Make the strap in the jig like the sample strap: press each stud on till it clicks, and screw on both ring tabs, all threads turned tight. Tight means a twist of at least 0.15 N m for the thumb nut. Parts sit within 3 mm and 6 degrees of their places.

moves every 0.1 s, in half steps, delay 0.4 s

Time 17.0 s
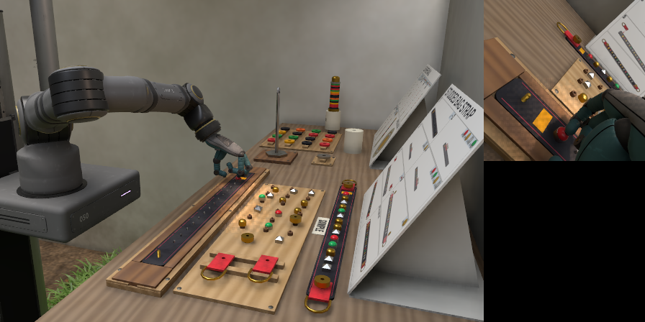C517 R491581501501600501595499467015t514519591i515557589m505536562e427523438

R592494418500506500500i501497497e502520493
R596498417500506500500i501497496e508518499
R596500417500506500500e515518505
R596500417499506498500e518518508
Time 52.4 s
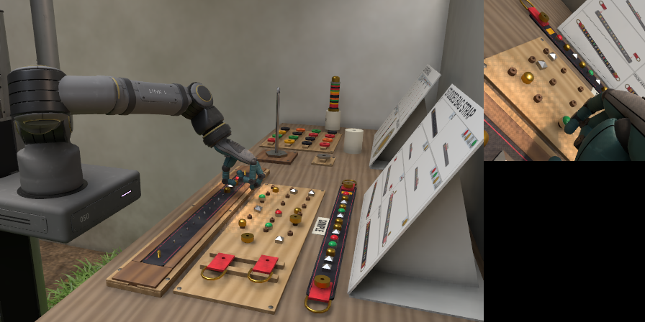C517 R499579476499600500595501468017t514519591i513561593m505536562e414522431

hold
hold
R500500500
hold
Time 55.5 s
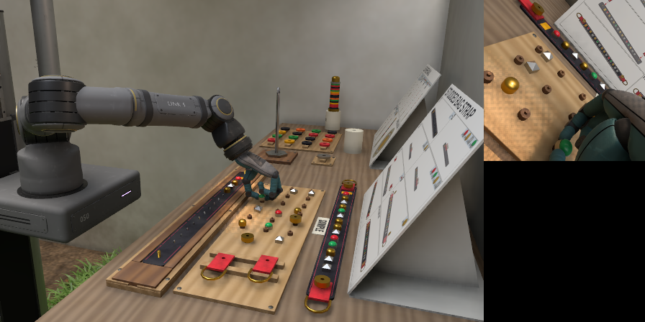C517 R509584473500600500595500468004t514526590i515548592m505536558e420526433

R447476500i500498499e460486482
R423484500t500502499e445488477
R413492499e436490474
R415498499e438490480
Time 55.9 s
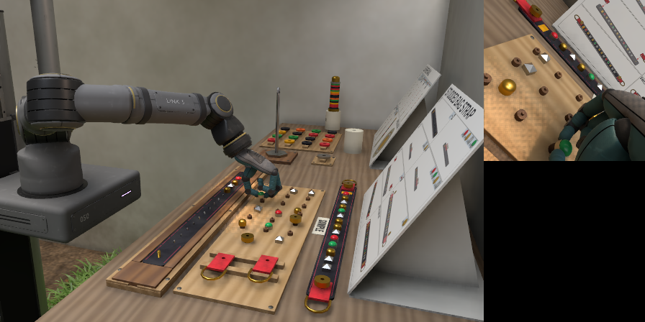C517 R508582473500600500595500468004t515525591i516548592m505537556e420525432

R430500500e448494485
R449502501
R470502500
hold
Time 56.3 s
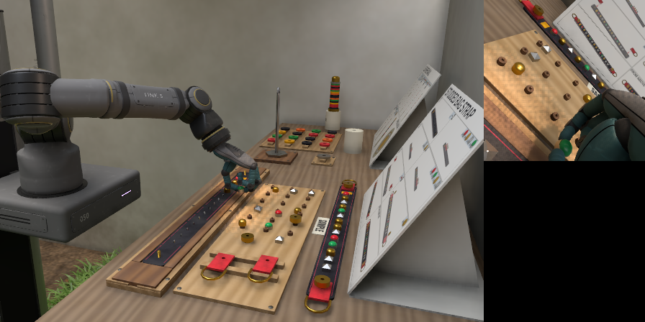C517 R495580473500600500595500468004t515526591i515548592m505537556e411523429

hold
hold
hold
R503506508
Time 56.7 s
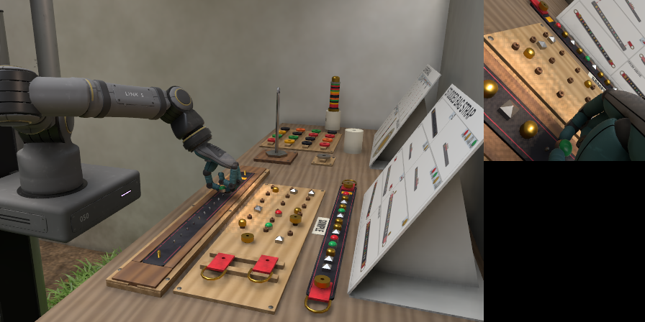C517 R487580473500600500595500468004t515526591i515548592m505537556e404522427

R505510513
R505512513
R503510508
R501508502
R500510500
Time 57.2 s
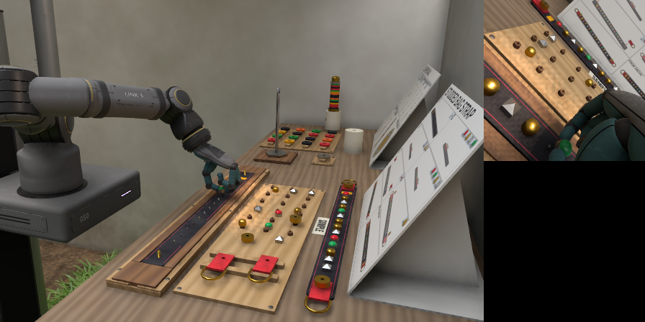C517 R487581474500600500595500468004t515526591i515548592m505537556e403522427

hold
hold
hold
Rt500501499i500498499
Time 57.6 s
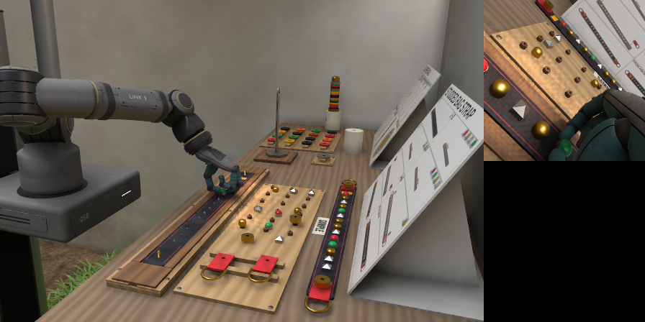C517 R487583475500600500595500468004t515526591i515548592m505537556e406522428

R501498497t500501500i500499500
R501494497t500499500i500501500
R501488497t500498500
R500482500t500498500i500502500
R496478501t500497500i500503500
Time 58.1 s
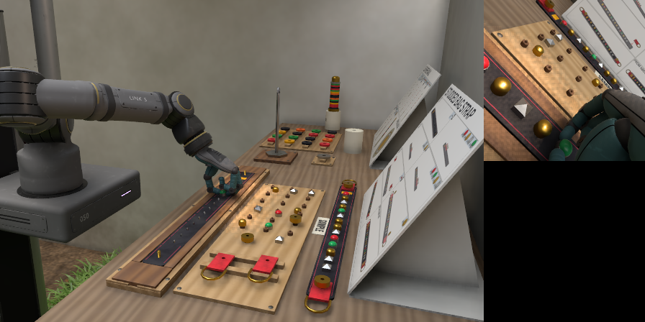C517 R487583475500600500595500468004t515526590i515548591m505537556e406522428

R480482503t499495500i499507500m500500501
R464490506t499495500i499509499m500499503
R466500506t499498500i499507500m500499504
R480504505m500500504
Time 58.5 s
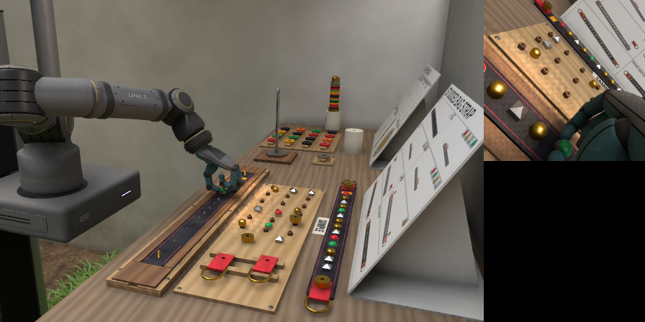C517 R487581475500600500595500468008t515523591i515550592m505537556e405522428

R496510499
R502514499m500500502e506510498
R504518499
R502522499
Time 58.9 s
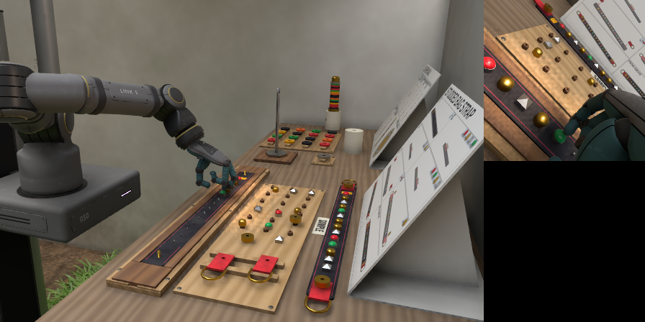C517 R483580476500600500595500468016t514519591i514559591m505536560e402520427

R502522499
hold
Ri499503505
hold
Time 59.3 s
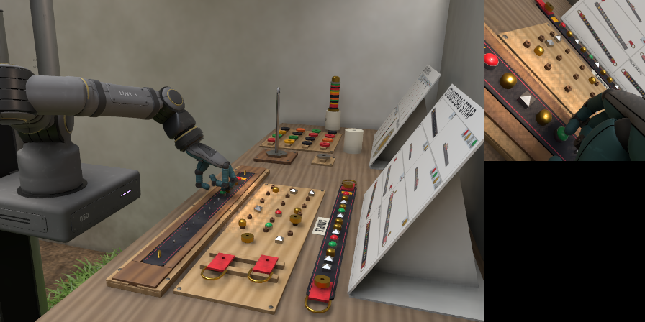C517 R483581476501600500595499468015t514519591i515558589m505536562e402521427

Ri498505506
R498512501i498506507
R499498498
R504484492i498507507
R523478464i498507506
R544478433501502502500
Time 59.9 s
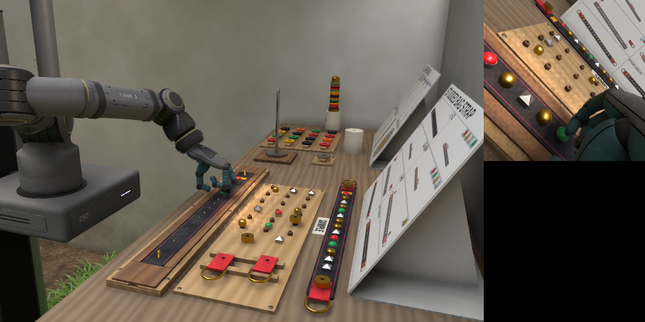C517 R483581476502600500595498468015t514519591i515557588m505536562e402522427

R558484412i500499498e489514493
R564492401i501496496e495520493
R565498396e502522493
R567498396e511522496
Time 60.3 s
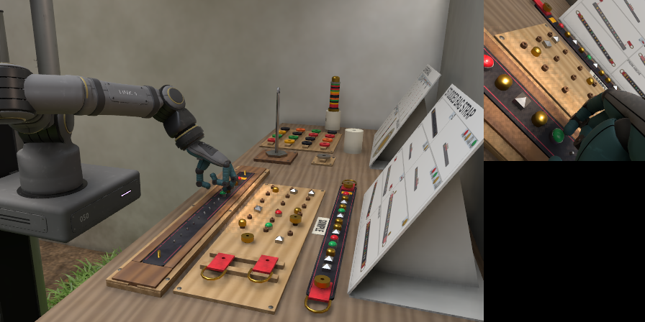C517 R484579475500600500595500468017t514519591i513562595m505536562e401521427

R567500396499502498500i500499499e518520498
R567500396e523520500
R567500396e530522502
R566500398498502501500e536524504
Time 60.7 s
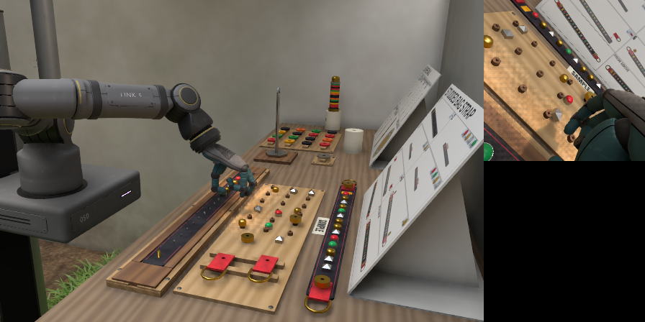C517 R494577459500600501595501468016t514519591i514560592m505536562e400524426

R561506408
R551516422
R533522450499502498500
R517524475
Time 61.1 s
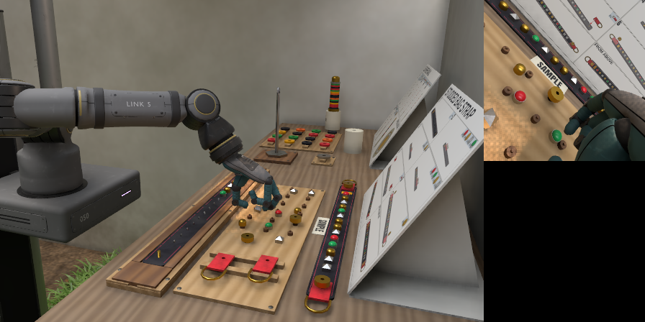C517 R505577441500600501594501467016t514519591i514559591m505536562e403527426

R504518492
hold
hold
R501500502
